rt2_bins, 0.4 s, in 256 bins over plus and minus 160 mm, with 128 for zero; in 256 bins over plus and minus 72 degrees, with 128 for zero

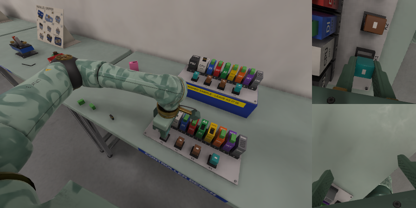R 452 -469 251, 0 0 -100, -70 -71 0, 110. L 412 92 53, 0 0 -100, -99 15 0, 27. Base. Head 22 47. Camera 157 30 481, 64 26 -73, 37 -93 0

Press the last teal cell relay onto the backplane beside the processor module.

0 128 128 128 128 128 128 0 127 127 122 128 128 128 215 128 128 128 128 128
